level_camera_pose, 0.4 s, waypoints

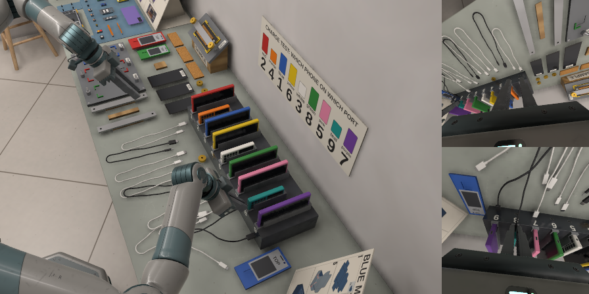R 57 1015 659, 52 82 23, -40 0 91, 7. L -286 910 1038, 52 85 8, -15 0 99, 24. Base. Camera 1122, 0 75 66, 100 0 0
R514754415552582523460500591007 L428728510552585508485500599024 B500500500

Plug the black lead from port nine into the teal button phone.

R517753416553581524460500592000
